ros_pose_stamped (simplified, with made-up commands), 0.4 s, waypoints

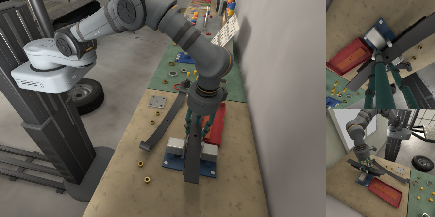R 673 -86 169, -1 13 -99, 0 -99 -13, 53. Base. Camera 633 -539 669, -14 72 -68, 98 21 2
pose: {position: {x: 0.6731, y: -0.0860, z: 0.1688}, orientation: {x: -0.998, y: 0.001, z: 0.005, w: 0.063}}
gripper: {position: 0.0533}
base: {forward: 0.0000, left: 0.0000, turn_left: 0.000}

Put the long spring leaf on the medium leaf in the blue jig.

pose: {position: {x: 0.6723, y: -0.0863, z: 0.1617}, orientation: {x: -0.998, y: 0.001, z: 0.004, w: 0.059}}
gripper: {position: 0.0475}
